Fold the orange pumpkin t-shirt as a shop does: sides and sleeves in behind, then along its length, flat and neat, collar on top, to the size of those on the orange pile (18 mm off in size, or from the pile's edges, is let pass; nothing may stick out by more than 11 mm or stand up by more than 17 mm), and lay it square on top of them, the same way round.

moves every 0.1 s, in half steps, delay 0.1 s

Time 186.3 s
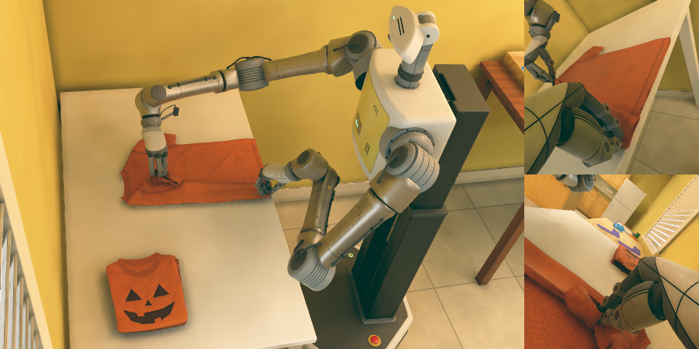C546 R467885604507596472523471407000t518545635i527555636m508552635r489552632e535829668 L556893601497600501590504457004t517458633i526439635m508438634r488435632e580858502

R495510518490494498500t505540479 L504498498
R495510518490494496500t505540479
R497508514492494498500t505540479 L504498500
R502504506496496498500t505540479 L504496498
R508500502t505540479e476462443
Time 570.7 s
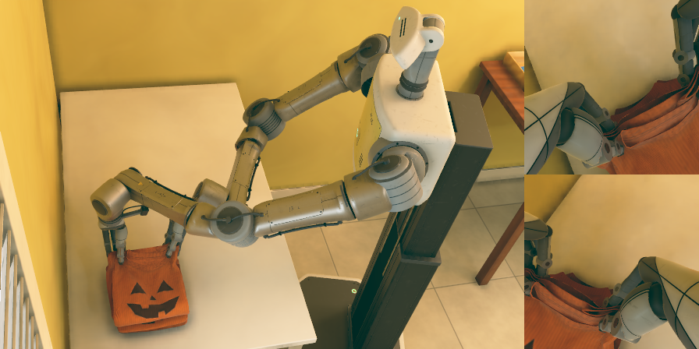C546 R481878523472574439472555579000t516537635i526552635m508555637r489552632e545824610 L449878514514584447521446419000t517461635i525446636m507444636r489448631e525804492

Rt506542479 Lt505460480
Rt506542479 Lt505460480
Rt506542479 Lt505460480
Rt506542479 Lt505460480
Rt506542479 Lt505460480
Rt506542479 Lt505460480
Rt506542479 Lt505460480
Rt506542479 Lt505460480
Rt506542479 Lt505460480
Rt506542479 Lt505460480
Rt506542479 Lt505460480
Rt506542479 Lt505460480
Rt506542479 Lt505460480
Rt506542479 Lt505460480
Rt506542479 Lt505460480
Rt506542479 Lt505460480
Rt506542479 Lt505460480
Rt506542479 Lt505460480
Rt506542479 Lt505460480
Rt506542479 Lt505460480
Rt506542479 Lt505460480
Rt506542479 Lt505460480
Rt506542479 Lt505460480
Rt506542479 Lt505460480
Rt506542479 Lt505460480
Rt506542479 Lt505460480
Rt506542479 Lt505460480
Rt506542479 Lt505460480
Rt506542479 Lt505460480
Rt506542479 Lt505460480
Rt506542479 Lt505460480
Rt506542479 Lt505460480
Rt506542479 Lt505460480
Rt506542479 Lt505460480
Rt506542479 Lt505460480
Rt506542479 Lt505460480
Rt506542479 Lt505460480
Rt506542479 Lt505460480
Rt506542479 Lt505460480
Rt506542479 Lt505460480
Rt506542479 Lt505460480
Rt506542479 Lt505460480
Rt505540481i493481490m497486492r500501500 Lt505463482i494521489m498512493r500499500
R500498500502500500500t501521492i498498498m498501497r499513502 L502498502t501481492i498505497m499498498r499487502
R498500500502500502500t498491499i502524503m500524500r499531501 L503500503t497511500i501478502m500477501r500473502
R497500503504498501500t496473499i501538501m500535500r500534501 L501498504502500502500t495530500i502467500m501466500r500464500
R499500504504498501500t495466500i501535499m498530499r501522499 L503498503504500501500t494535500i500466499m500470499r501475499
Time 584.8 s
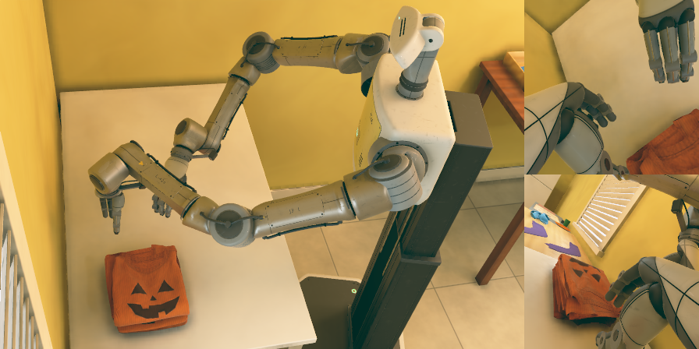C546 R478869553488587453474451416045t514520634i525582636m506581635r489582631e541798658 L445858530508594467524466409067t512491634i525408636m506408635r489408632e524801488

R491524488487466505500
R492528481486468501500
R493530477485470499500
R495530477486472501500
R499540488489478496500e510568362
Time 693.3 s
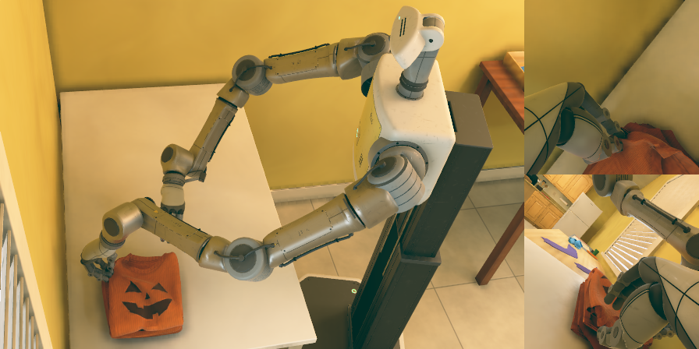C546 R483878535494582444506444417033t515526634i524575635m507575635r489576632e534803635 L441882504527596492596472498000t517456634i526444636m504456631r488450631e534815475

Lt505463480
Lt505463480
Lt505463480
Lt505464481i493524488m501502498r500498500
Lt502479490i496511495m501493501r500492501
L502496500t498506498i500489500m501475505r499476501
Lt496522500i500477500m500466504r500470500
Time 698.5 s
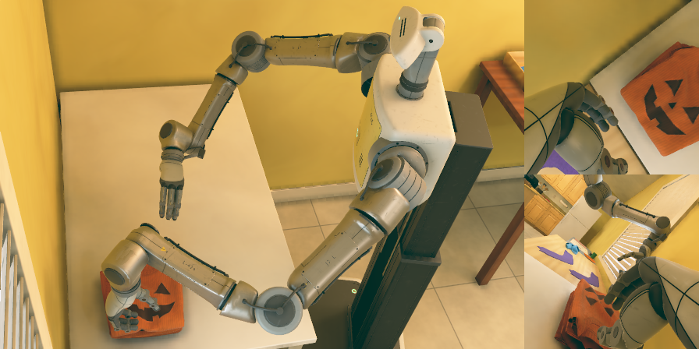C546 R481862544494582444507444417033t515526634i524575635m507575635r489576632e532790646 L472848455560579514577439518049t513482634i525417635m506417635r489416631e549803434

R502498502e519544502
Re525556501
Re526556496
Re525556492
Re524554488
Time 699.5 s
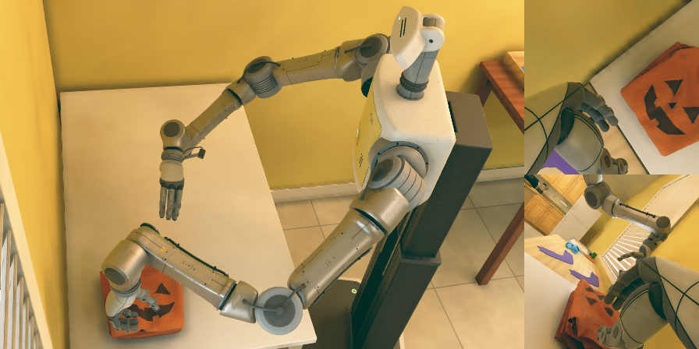C546 R481862544494583444507444417033t515526634i524575635m507575635r489576632e544813645 L472848455560579514577439518049t513482634i525417635m506417635r489416631e549803434

R521504491498516500500t501508500i500492500m500491500r500490500 L480514531499502504500
R529506485498524498500t502510500i500490500m500490500r500494499 L469522546497502507500
R536510479498530498500t501509500i500490500m500495500r500494499 L465526555498502509500t500501500
R540510477498532498500t500502500i500496500m500495500r500495500 L464526557498502509500
R536510477496532499500t500502500i500496500 L465526555498502509500
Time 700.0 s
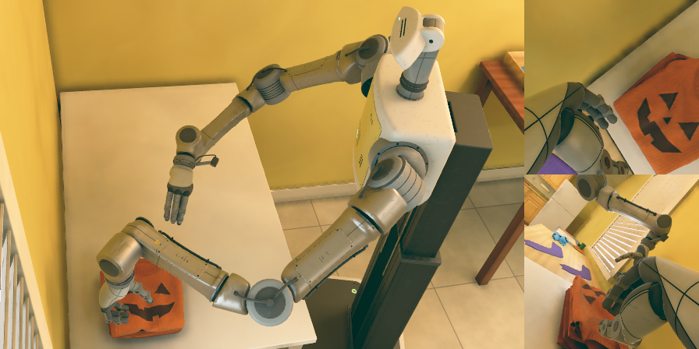C546 R486864541486582445492444418011t516537634i524564635m507564635r489565631e552821649 L466853463557581512579441517057t513485634i525413635m506412635r489412631e544805441

R533510474496532499500i500499500m500499500 L467526553498502509500
R531512472498532498500t501511497i499494498m499497499 L468524550498504511500
R526512471498530498500t500501500i500499500m500499500 L471522546498502511500
R522512470496530501500t500502500i500499500m500499500 L473520545498502509500
R517512467496532501500t500508497i500495498m500497498 L476518547499502506500
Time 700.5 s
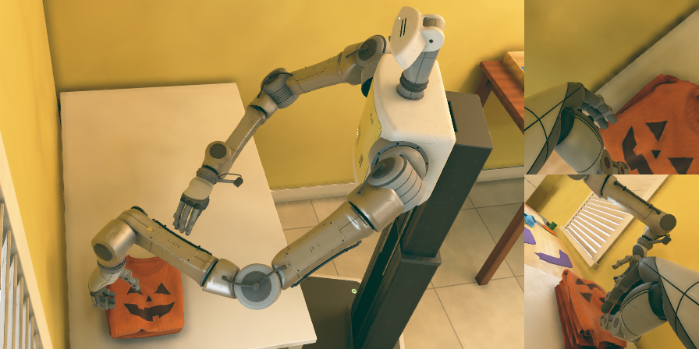C546 R493867534472582449468442425000t518544633i524559634m506560635r489562632e558826651 L456860476551585510584448516057t513486634i525413635m506412635r489412631e538807452

R515512468498532500500t500498501i501501500m500501500 L477516544499502506500
R515510466498532500500 L477512544499500506500
R516512463498532500500t499495502m500502501e504524454 L477510544499500504500
R516514462498532500500i500501501e510530446 L479510542499500504500
R514512462498532500500e519536438 L479508542499500506500
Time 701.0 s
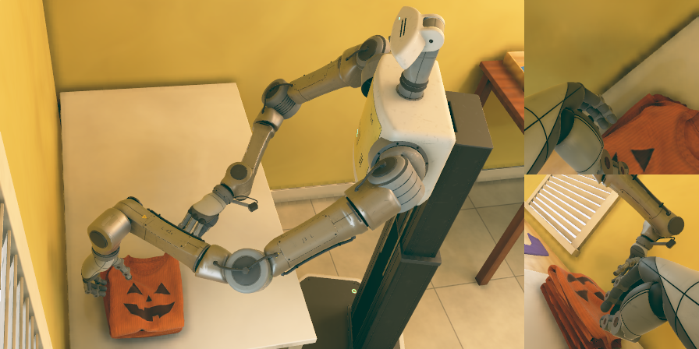C546 R497871525458580457448440439004t517541634i525560635m507561635r489561632e560832643 L449865488548587509586451515057t513486634i525413635m506412635r489412631e533808463

R514514464498532500500e528542432 L483510541499500506500
R512516464498532500500e533542429 L484510537497502505500
R511518467498534500500e530536425 L487512534499502504500
R509520469498534502500e524526425 L488514529499500506500
R512522471498532502500e526522424 L493518524
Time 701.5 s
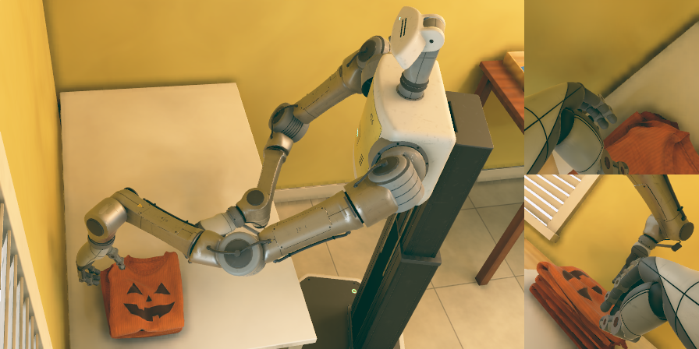C546 R499875516448580469432439458005t517540634i525561636m506561635r489561632e567842626 L443868498545589507588455515057t513486634i525413635m506412635r489412631e529807473

R506524474498530500500 L496524519499502504500
R499530478500528500500 L499534515
R494530481500526500500 L502540508
R493526487500520500500 L503536505
R494518493500512500500 L503526503
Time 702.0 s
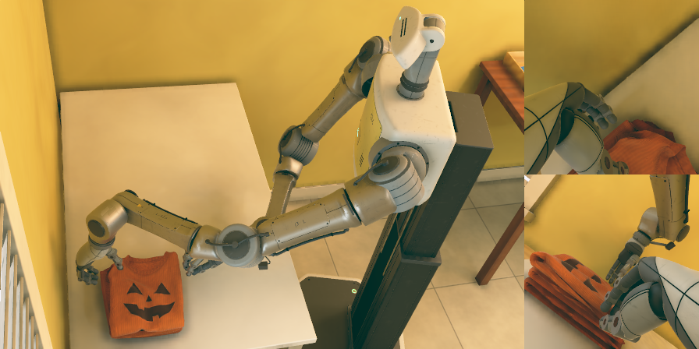C546 R499883509441579484424439478005t517540634i525561636m506561635r489561632e574847606 L441877502542590507589457514057t513486634i525413635m506412635r489412631e528808480

R498508498
R500502502500502500500
L504496501
hold
hold
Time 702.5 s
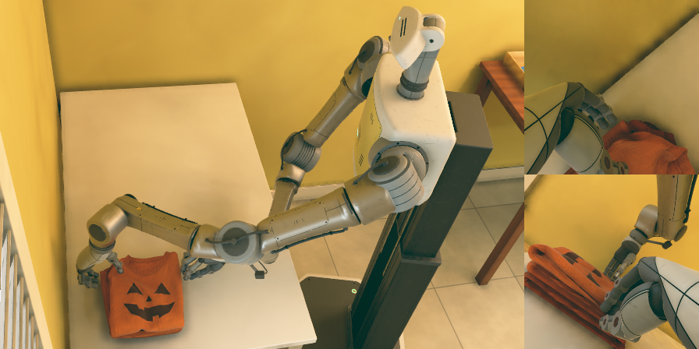C546 R498886509440579487423439483005t517540634i525561636m506561635r489561632e575847602 L441880502542590507589457514057t513486634i525413635m506412635r489412631e528808482

hold
hold
R500496502 L505496503
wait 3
R500498502 L507496503
R498498502
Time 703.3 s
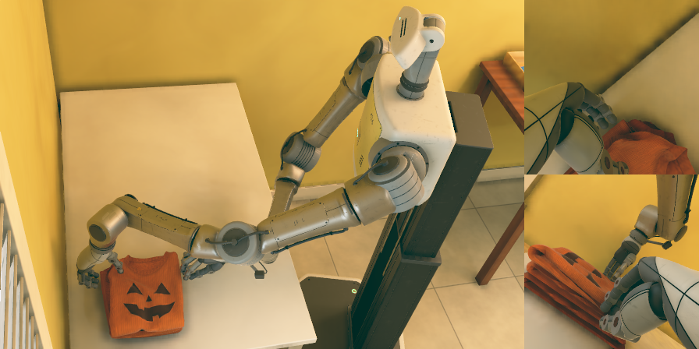C546 R497885509440579487423439483005t517540634i525561636m506561635r489561632e575847602 L441880502542590507589457514057t513486634i525413635m506412635r489412631e529809481

R498498500 L509498502
R496498501 L511498504500498500500
R496498501 L513498503
R496498501 L511498504
R496498499 L511498504
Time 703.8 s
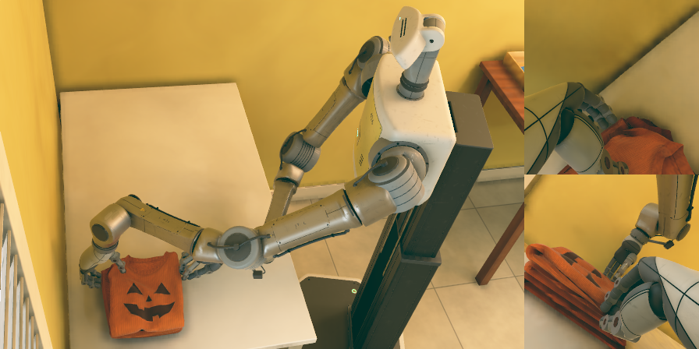C546 R496886508440579487423439483005t517540634i525561636m506561635r489561632e575846601 L443880502542590507589457515057t513486634i525413635m506412635r489412631e530810479

R494498499 L513498503
R494498501 L513498503
R496498501 L511498504
R498498500e484492500 L509498504
R498498500498498502500e478488501 L509498502
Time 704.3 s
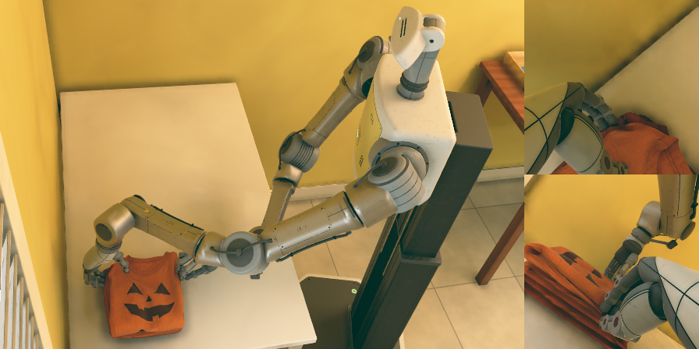C546 R494886508440579487423439483005t517540634i525561636m506561635r489561632e574846600 L445881503542590507589457515057t513486634i525413635m506412635r489412631e532812477

R498498500e480488501 L509498502
R498498500500500500500e484490500
Re487494499 L507496503500500502500
L504496501
hold
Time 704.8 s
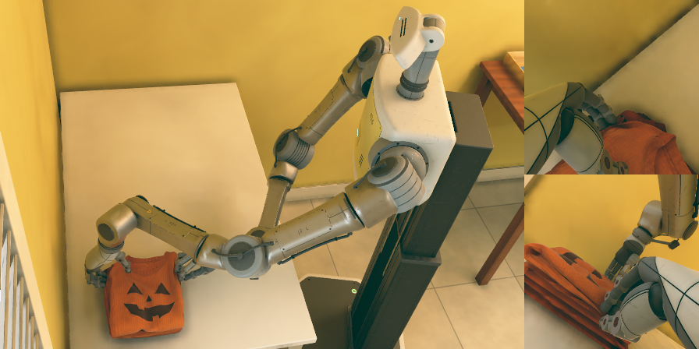C546 R494886508440579487423438483005t517540634i525560636m506561635r489561632e570844601 L447881503541591507589458515057t513486634i525413635m506412635r489412631e533813476

hold
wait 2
L505498503
hold
R500498502 L507498503
L507498503500500498500
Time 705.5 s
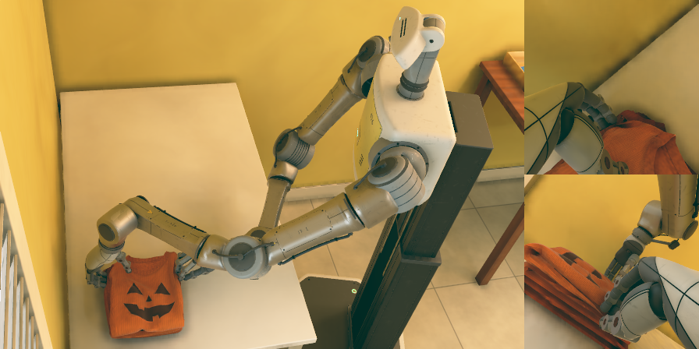C546 R494886508440579487423438482005t517540634i525560636m506561635r489561632e569844601 L447881503541591507589458515057t513486634i525413635m506412635r489412631e533814476

hold
hold
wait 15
L500496502
R505496503 L498496500
R509496504 L494496501
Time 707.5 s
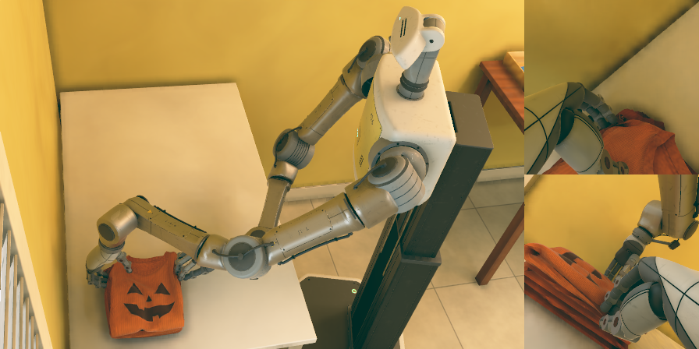C546 R493886508440579487423438483005t517540634i525560636m506561635r489561632e569843601 L447881503542590507589457515058t513486634i525412635m506412635r489412631e533814476

R511498504 L494494499
R511498504 L492494500
R509496504 L491496498
R509496502 L491496498498500502500
R511498502 L491494498
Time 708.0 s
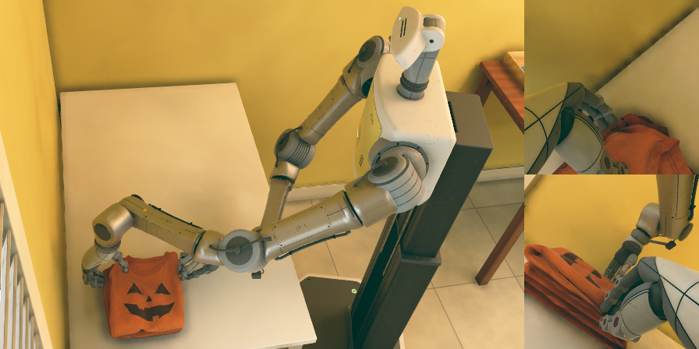C546 R495885508440579487423438483005t517540634i525560636m506561635r489561632e570844602 L444881503542590507589457515058t513486634i525412635m506412635r489412631e531811479

R511498502 L494494499
R509498504 L496496501
R507498505 L498496500
R507498503 L498496500
R504498501498500500500
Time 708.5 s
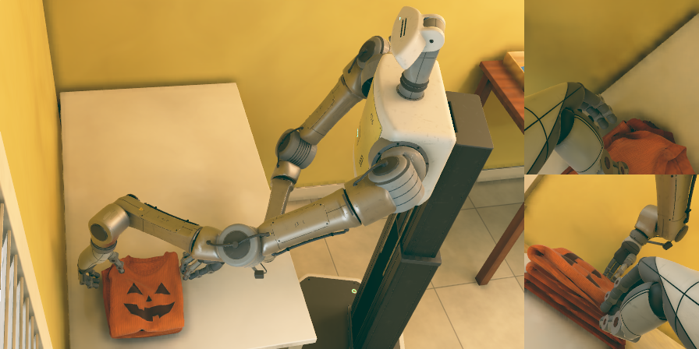C546 R497885509440579487423438483005t517540634i525560636m506561635r489561632e571845603 L442880502542591507589458515058t513486634i525412635m506412635r489412631e529809481

hold
hold
hold
hold
L506492501500502502500t501496500i500504500m500504500r500504500
L510488500499502504500t501495500i500505500m500505500r500505500
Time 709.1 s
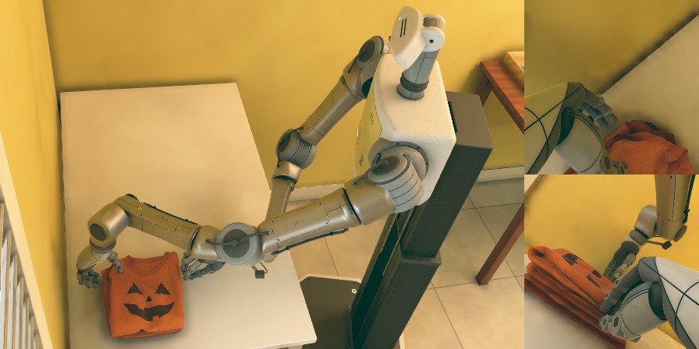C546 R498885509440579486423438483005t517540634i525561636m506561635r489561632e572845603 L441880502541591507589458515058t513486634i525412635m506412635r489412631e529809481

L514486499497504507500t501495500i500505500m500505500r500505500
L518488498496504509500t501496500i500505500m500505500r500505500
L516492498496504511500t501496500i500504500m500504500r500504500
L515500501496506509500t500492499i500505499m500503499
L511506502495506507500t500501500i500501500m500501500
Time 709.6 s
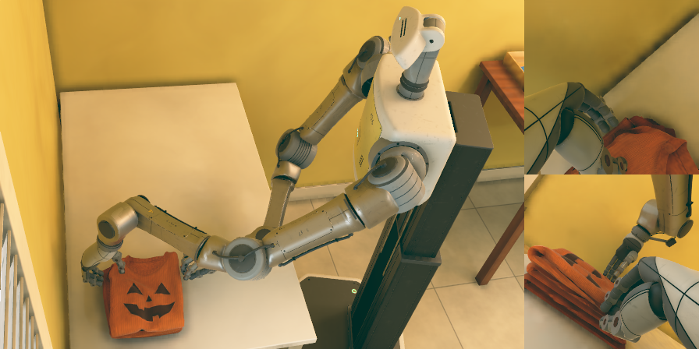C546 R498885508440579486423438483005t517540634i525560636m506561635r489561632e572845603 L444878501535594503593465513044t514479634i525420635m506419635r489419631e534814473

L509508504495504507500t500499500i500501500m500501500
L507508503495504505500t500502501i500499501e505502495
L506508501
L504504501498502502500
hold
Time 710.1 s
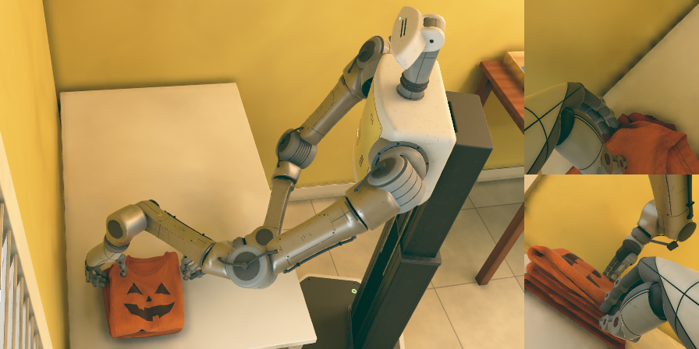C546 R498885509440579486423438483005t517540634i525561636m506561635r489561632e572845603 L445880501530595498595470511040t514478634i525421636m506421635r489420631e536816470

L502496502
hold
hold
hold
L500498502t501495500i500505500m500503500r500504500
Lt501494500i500507500m500505500r500505500
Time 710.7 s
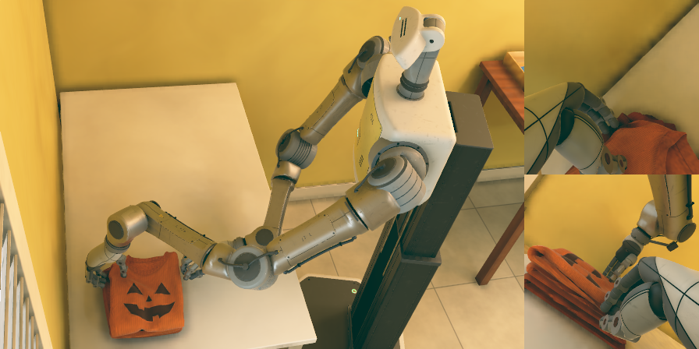C546 R498885509440579486423438483005t517540634i525561636m506561635r489561632e572845603 L445881501529596498595471511040t514478635i525421636m506421635r489420631e537817470

L498500502t501494500i500507500m500505500r500505500
L498500500t501495500i500507500m500505500r500505500
Lt501495500i500507500m500505500r500505500
L500500502t501495500i500507500m500505500r500505500
L498500502t501496500i500507499m500505500r500505500
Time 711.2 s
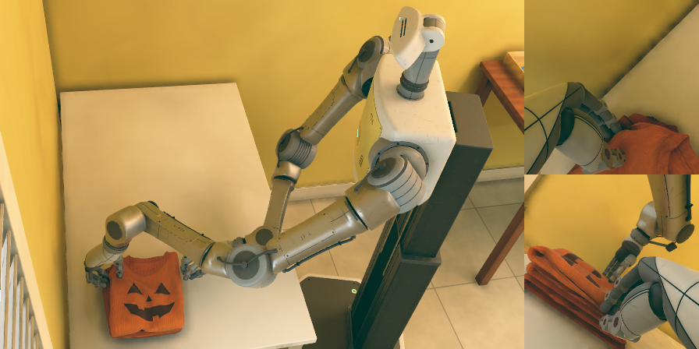C546 R498885509440579486423438483005t517540634i525560636m506561635r489561632e572845603 L444881501530596498595471511022t515469635i525433636m506429635r489428631e536816471

Lt501495500i500507499m500505500r500505500
L498498500500498500500t501495500i500506500m500505500r500505500
L498500500t501495500i500505500m500505500r500506500
Lt501495500i500505500m500505500r500506500
L500498502t501495500i500506500m500505500r500506500
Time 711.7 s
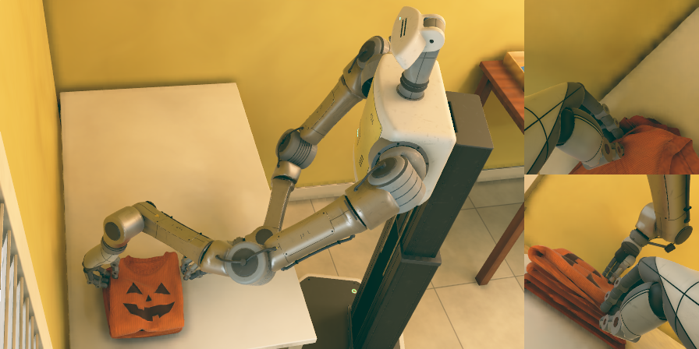C546 R498885509440579486423438483005t517540634i525560636m506561635r489561632e572845603 L443882501530595498595471511006t517462635i525442636m506437635r489437632e535816472

L498498500t501495500i500505500m500505500r500506500
L498500500t501495500i500505499m500505500r500506500
Lt501493500m500505500r500506500
L498498502t501497499m500506500r500505500
Lm500506499
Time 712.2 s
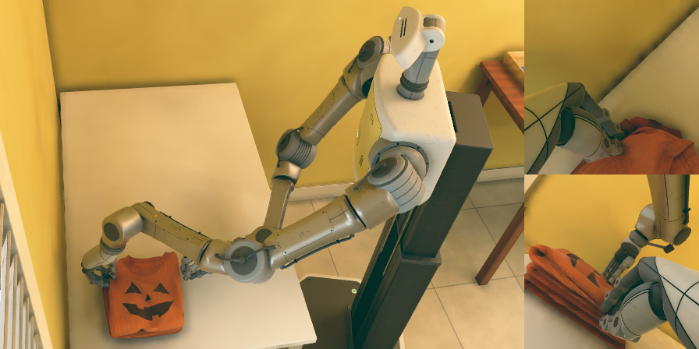C546 R498885509440579486423438483005t517540634i525560636m506561635r489561632e572845603 L442882501530595498595471511000t517460636i526446636m506443636r489446632e535815473

Lt503480493i497510496m500505497
Lt504465486i494516493m499507495
Lt506455478i492522489m499510493
Lt506457478i491521489
Lt506459478i490519490
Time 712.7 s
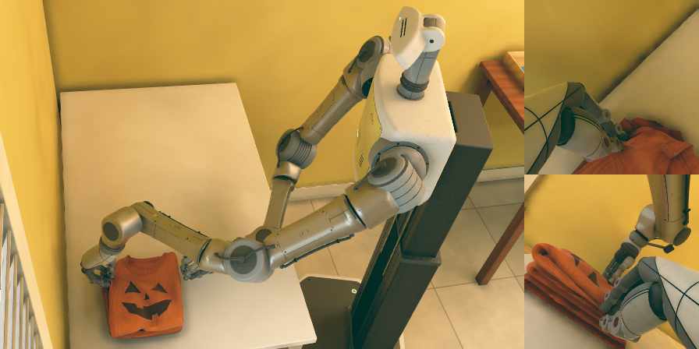C546 R498885509440579486423438483005t517540634i525560636m506561635r489561632e572845603 L442882501530595498595471511000t517456635i528448635m506445635r489448632e534815474

Lt505460479i491521489
Lt505462479i491524488
Lt505462479
Lt505462479
Lt505462479
L502494502t505462479
L502490502t505462479
L502486500t505462479
L504484499t505462479
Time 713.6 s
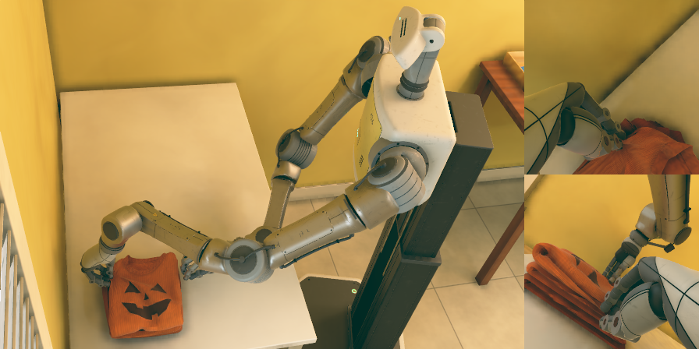C546 R498885509440579486423438483005t517540634i525560636m506561635r489561632e572845603 L442881501530595498595471511000t518454635i527445636m506445635r489448632e534815473

L503486497t505462479
L502488498t505462479
L500490498t505462479
L500492498t505462479
L501496496t505462479
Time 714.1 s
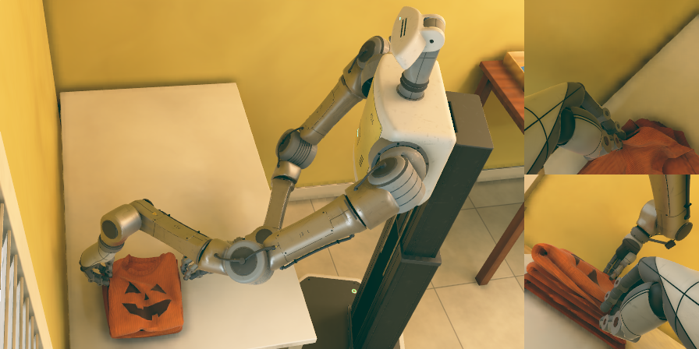C546 R498885509440579486423438483005t517540634i525560636m506561635r489561632e572845603 L442879500530595498595471511000t518454635i527445636m506445635r489448632e534814472

L499496494t505462479
L499498496t505462479
L500498498t505462479
L500498500t505462479
Lt505462479
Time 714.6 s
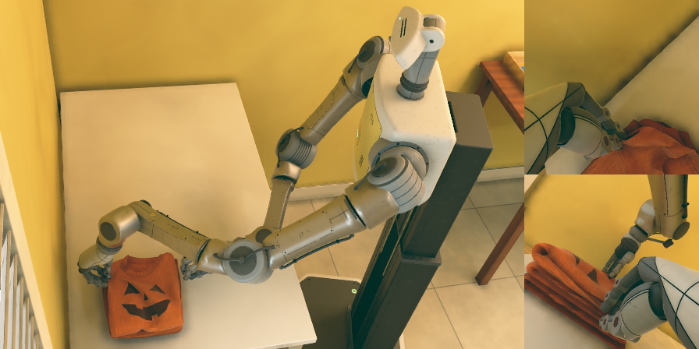C546 R498885509440579486423438483005t517540634i525560636m506561635r489561632e572845603 L441879498530595498595471511000t518454635i527445636m506445635r489448632e534813472

Lt505462479
Lt505462479
Lt505462479
Lt505462479
Lt505462479
L504498501t505462479
L505500503t505462479
L503504503500502500500t505462479
L503506503t505462479
L503506503t505462479
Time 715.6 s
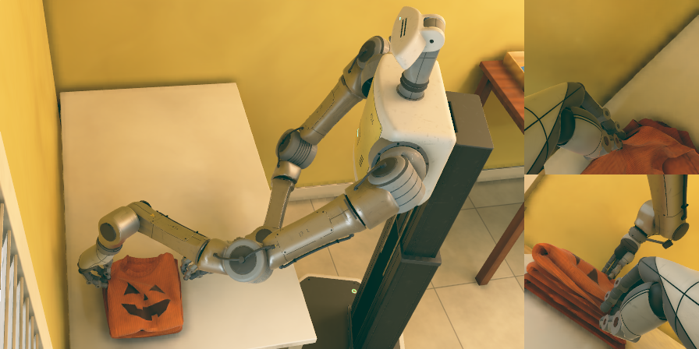C546 R498885509440579486423438483005t517540634i525560636m506561635r489561632e572845603 L441880498530595498595471511000t518454635i527445636m506445635r489448632e534813472

L503506503t505462479
L503504503t505462479
L503502503t505462479
Lt505462479
L504498501t505462479
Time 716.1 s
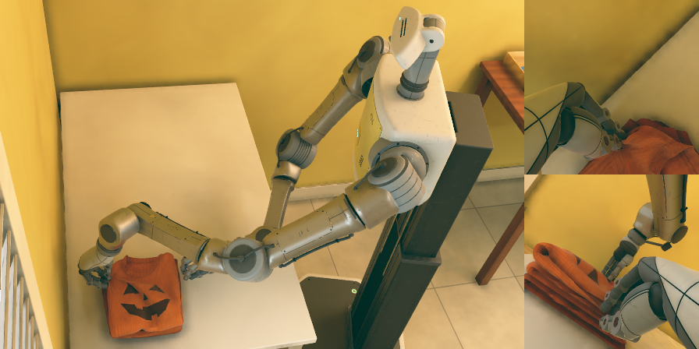C546 R498885509440579486423438483005t517540634i525561636m506561635r489561632e572845603 L441882499530595498595470510000t518454635i527445636m506445635r489448632e534814474

Lt505462479
Lt505462479
Lt505462479
Lt504469484i493519492m500507496r500497500
L502496502t500493495i498497500m500492499r500488501
L502494502t496519499i500480500m500477500r500475502
L502494502t496526500i499474500r500473501
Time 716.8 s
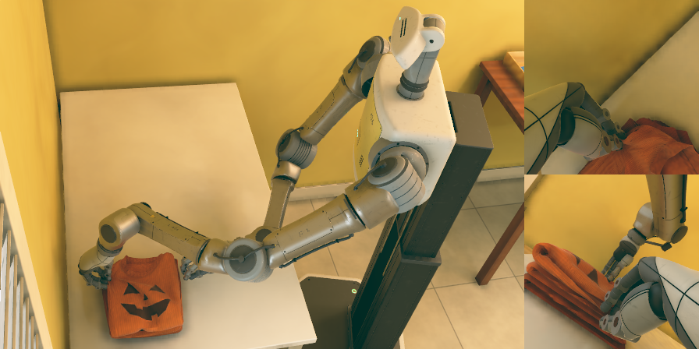C546 R498885509440579486423438483005t517540634i525560636m506561635r489561632e572845603 L441882499530595498595471510000t518454634i527444636m507443635r489444632e534814473

L502494502t495531500i498477498m500483500r500483499
L502494502t497516500i498487499m500490500r500492498
L502494502t499505500i499496499m500495500r500496498
L503494503
L503494503
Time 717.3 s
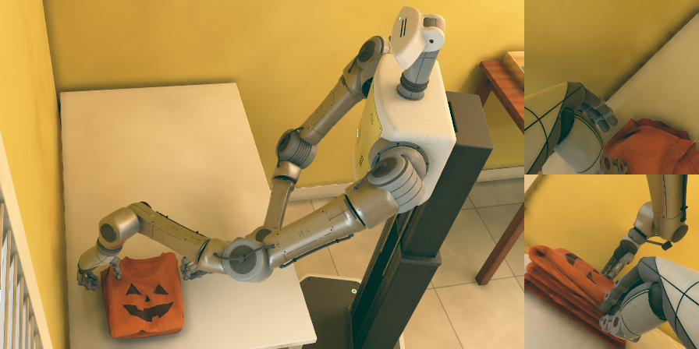C546 R498885509440579486423438483005t517540634i525561636m506561635r489561632e572845603 L441881499530595498595471510050t513483634i525417635m507417635r489418631e534814473

L502494502t500499500
L502494502
L502494502
L502494502
hold
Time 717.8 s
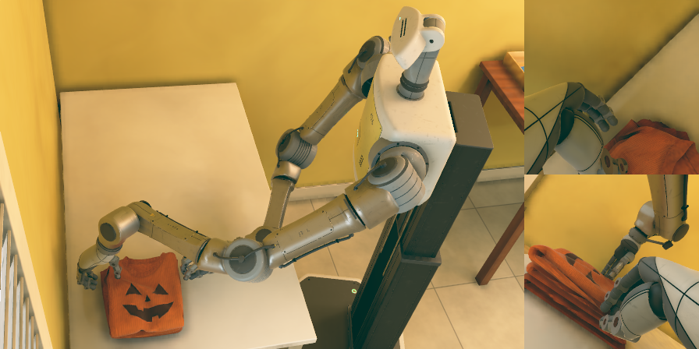C546 R498885509440579486423438483005t517540634i525560636m506561635r489561632e572845603 L441880499530595498595471510048t513482634i525417635m507417635r489416631e534814473

L504494501
L504494501
L502494502
hold
hold
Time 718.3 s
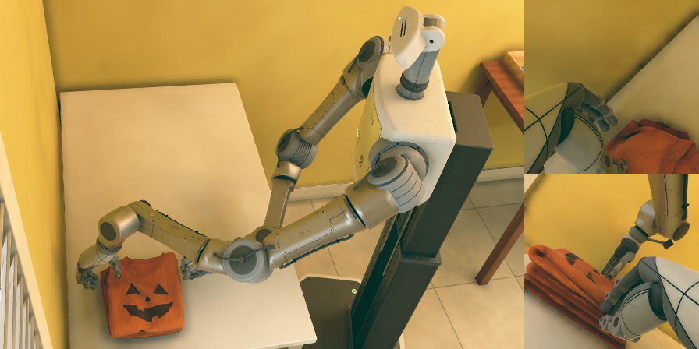C546 R498885509440579486423438483005t517540634i525560636m506561635r489561632e572845603 L441879499530595498595471511048t513482634i525417635m507417635r489416631e534813473

L504492501m500499500
L504474501500498500500t499504500i500496500m500496500r500496500
L506452499t499507500i500493500m500493500r500493500
L511432493502498498500
L519422483503496495500
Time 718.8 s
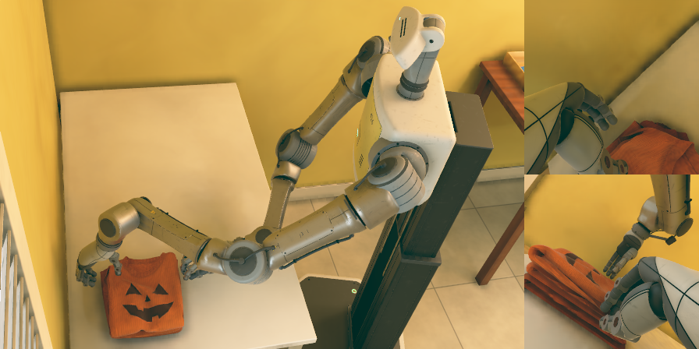C546 R498885509440579486423438483005t517540634i525561636m506561635r489561632e572845603 L441874499530595498595471511055t513485634i525414635m507413635r489413631e534813471

L531422464504494489500
L542430443505494485500e504472444
L548442432506494482500
L551454425506492480500
L553464426506494480500
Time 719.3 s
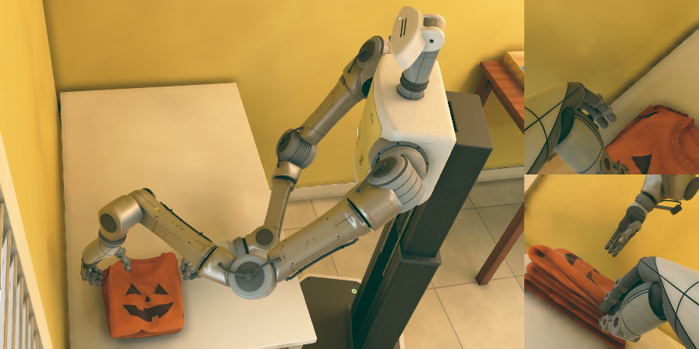C546 R498885509440579486423438483005t517540634i525561636m506561635r489561632e572845603 L449856488538592503591462515062t512488634i525410635m507410635r489409631e536808456

L555472426506494480500
L554476424506494480500
L554480422504496481500
L553484426504496483500
L550488431505496485500
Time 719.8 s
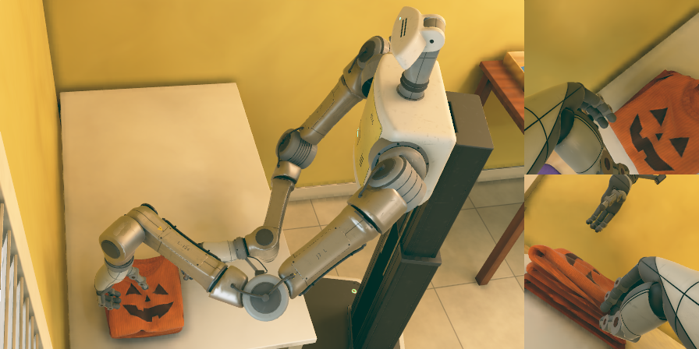C546 R498885509440579486423438483005t517540634i525560636m506561635r489561632e572845603 L463849468552585510583447517062t512488634i525410635m507410635r489409631e543805443

L541494446503498487500
L528496461500498492500
L516498482501498494500
hold
L502496502
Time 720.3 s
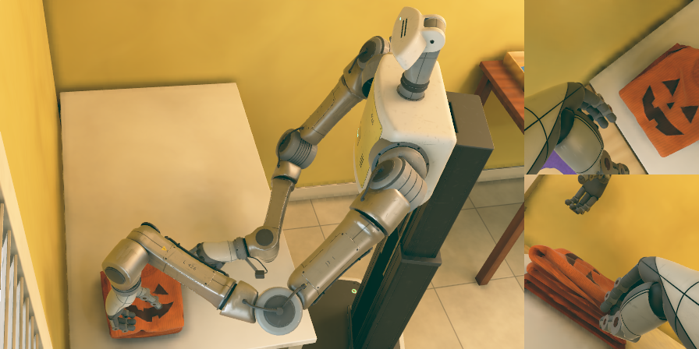C546 R498885509440579486423438483005t517540634i525560636m506561635r489561632e572845603 L472848455560579514577439518062t512488634i525410635m507410635r489409631e548804435

hold
hold
hold
L490498521499502504500t500502500i500497500m500497500r500498500
L475500543497502507500t499506500i500494500m500494500r500494500
L457504565498502509500t499509500i500491500m500491500r500491500
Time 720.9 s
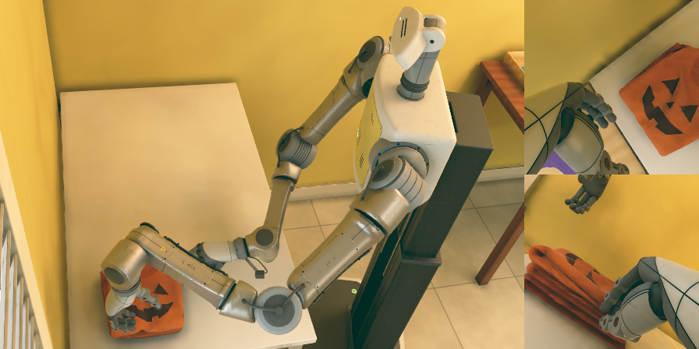C546 R498885508440579486423438483005t517540634i525561636m506561635r489561632e572845603 L472848456559579514577439517063t512489634i525410635m507410635r489409631e548804436

L448508579498502511500t499507500
L445512584497502513500
L447518584497502513500
L453524581497504513500
L455526580497504513500
